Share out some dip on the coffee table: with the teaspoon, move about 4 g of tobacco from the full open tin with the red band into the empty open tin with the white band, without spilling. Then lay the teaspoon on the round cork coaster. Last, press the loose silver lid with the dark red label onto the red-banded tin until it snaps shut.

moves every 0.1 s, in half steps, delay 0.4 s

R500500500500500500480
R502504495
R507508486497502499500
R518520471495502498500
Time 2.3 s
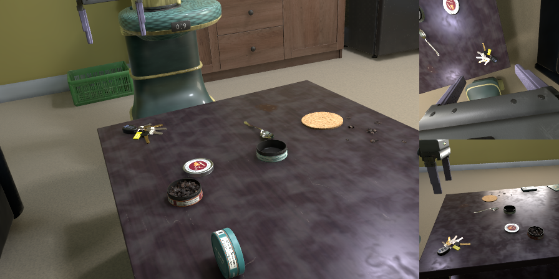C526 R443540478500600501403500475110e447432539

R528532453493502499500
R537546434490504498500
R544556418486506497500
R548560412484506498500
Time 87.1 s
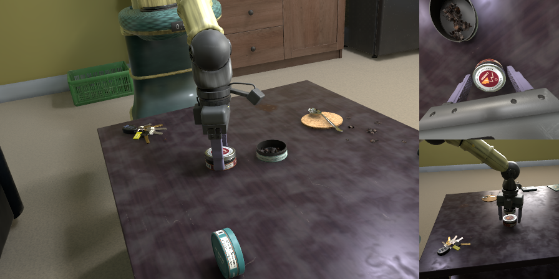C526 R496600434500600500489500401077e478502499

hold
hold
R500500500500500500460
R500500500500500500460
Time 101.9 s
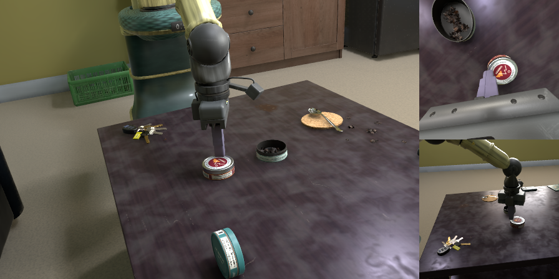C526 R495598433500600500489500401000e477501499

hold
hold
hold
hold
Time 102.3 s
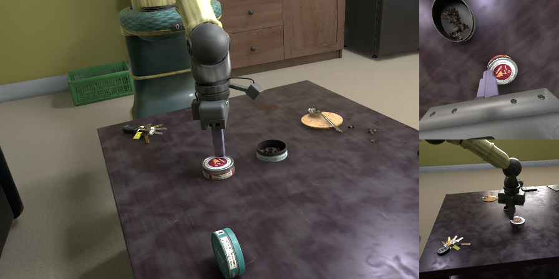C526 R495598433500600500489500401000e477501499

hold
hold
hold
hold
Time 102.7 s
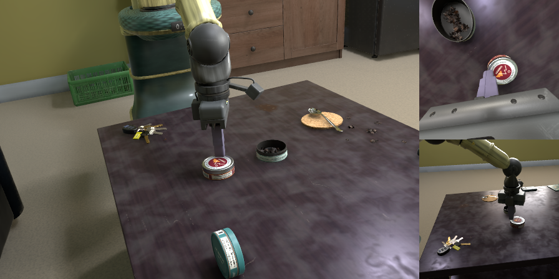C526 R495598433500600500489500401000e477501499

hold
hold
hold
hold
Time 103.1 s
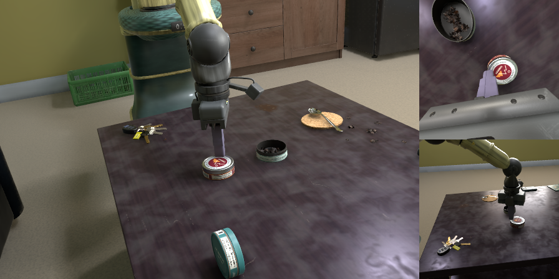C526 R495598433500600500489500401000e477501499

hold
hold
hold
hold
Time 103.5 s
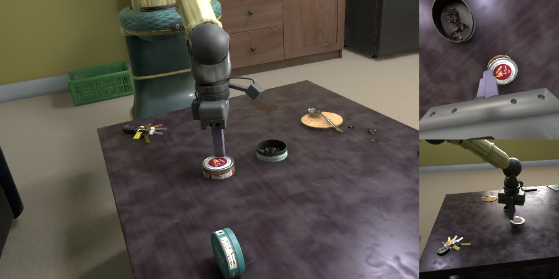C526 R495598433500600500489500401000e477501499

hold
hold
hold
hold
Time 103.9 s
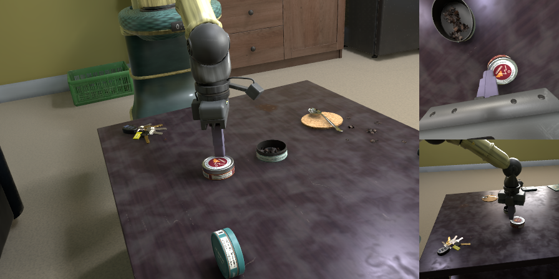C526 R495598433500600500489500401000e477501499

hold
hold
hold
hold
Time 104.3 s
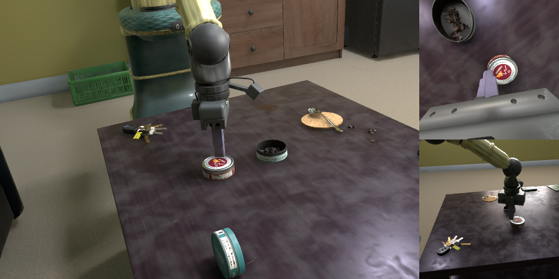C526 R495598433500600500489500401000e477501499

hold
hold
hold
hold
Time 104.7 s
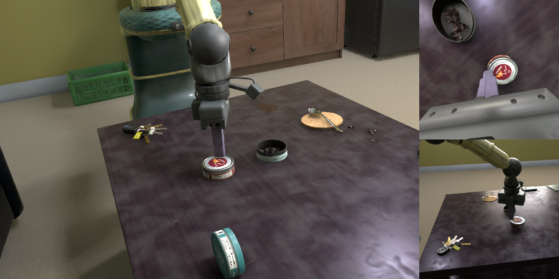C526 R495598433500600500489500401000e477501499

hold
hold
hold
hold
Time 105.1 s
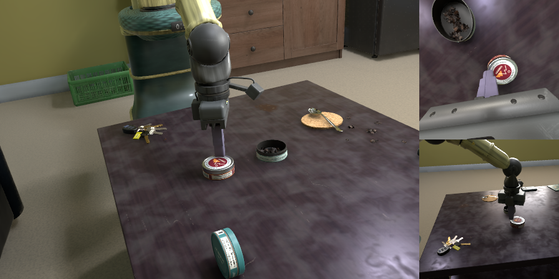C526 R495598433500600500489500401000e477501499

hold
hold
hold
hold
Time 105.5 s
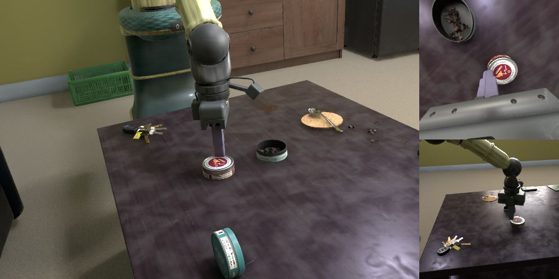C526 R495598433500600500489500401000e477501499

hold
hold
hold
hold
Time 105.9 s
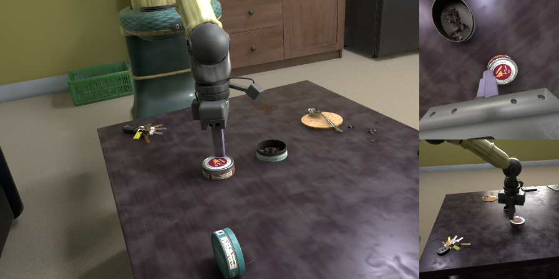C526 R495598433500600500489500401000e477501499

hold
hold
hold
hold
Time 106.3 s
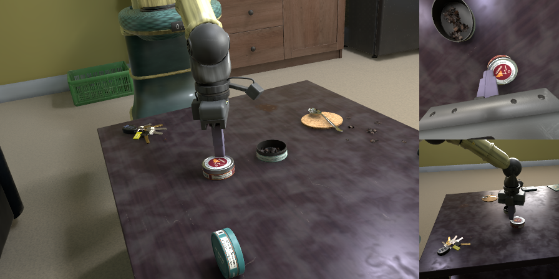C526 R495598433500600500489500401000e477501499

hold
hold
hold
hold
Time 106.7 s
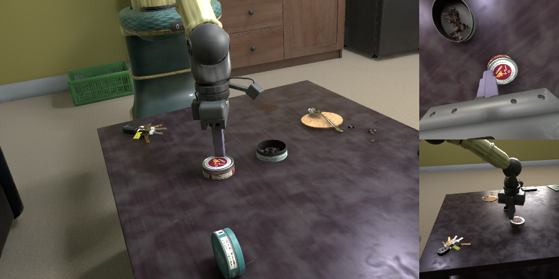C526 R495598433500600500489500401000e477501499

hold
hold
hold
hold
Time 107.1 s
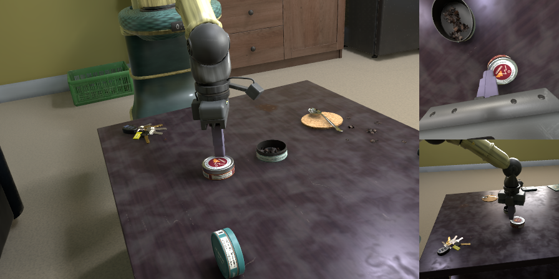C526 R495598433500600500489500401000e477501499

hold
hold
hold
hold
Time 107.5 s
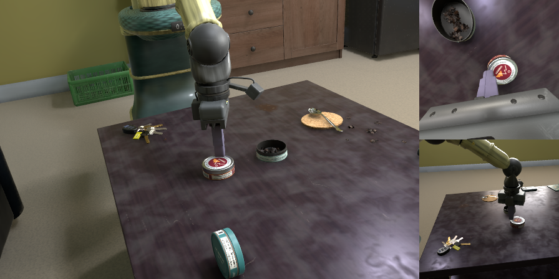C526 R495598433500600500489500401000e477501499

hold
hold
hold
hold
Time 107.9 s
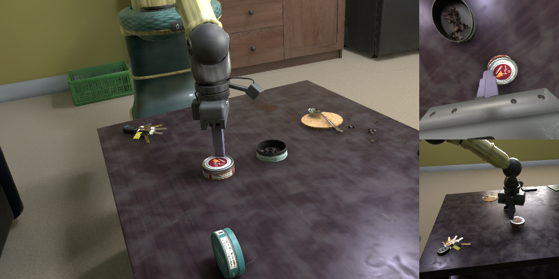C526 R495598433500600500489500401000e477501499

hold
hold
hold
hold
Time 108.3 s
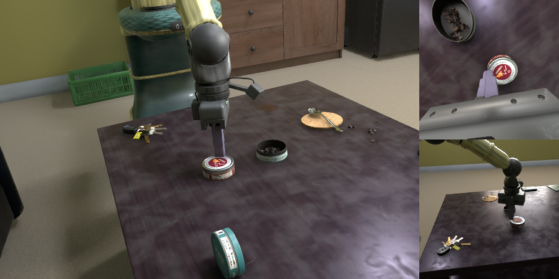C526 R495598433500600500489500401000e477501499

hold
hold
hold
hold
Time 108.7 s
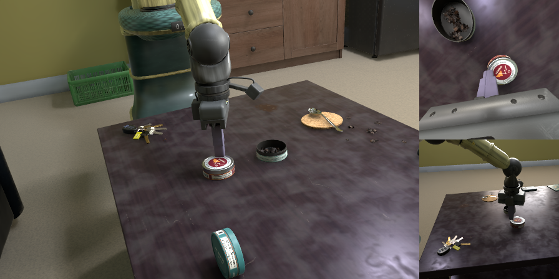C526 R495598433500600500489500401000e477501499

hold
hold
hold
hold
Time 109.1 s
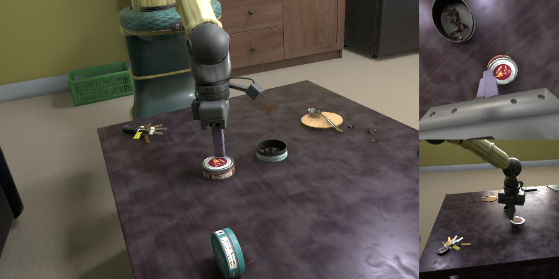C526 R495598433500600500489500401000e477501499

hold
hold
hold
hold
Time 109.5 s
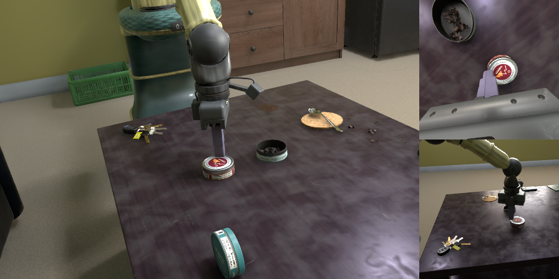C526 R495598433500600500489500401000e477501499

hold
hold
hold
hold
